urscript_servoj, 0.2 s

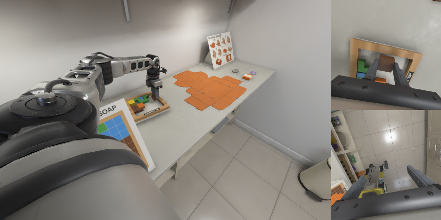R joints -17 136 40 104 -45 92 -142, 365 -255 393, 0 0 -100, 0 -100 0, 110. L joints 71 67 -81 56 -90 78 -22, 452 564 68, 2 -1 -100, -17 -99 1, 38. Torso joints 477. Base. Head 49 42. Camera 95 63 497, 49 56 -67, 75 -66 0
servoj([-0.2993, 2.3673, 0.6974, 1.8155, -0.7780, 1.6020, -2.4785]) # right
rq_move(0) # right
servoj([1.2413, 1.1779, -1.4103, 0.9803, -1.5791, 1.3677, -0.3773]) # left
rq_move(167) # left
set_torso([0.477])
set_base([0.000, 0.000, 0.0000])
set_head([0.8501, 0.7343])

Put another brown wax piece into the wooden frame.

servoj([1.2317, 1.1761, -1.4111, 0.9750, -1.5762, 1.3576, -0.3727]) # left
rq_move(190) # left
set_base([0.000, 0.000, 0.0001])
set_head([0.8486, 0.7344])
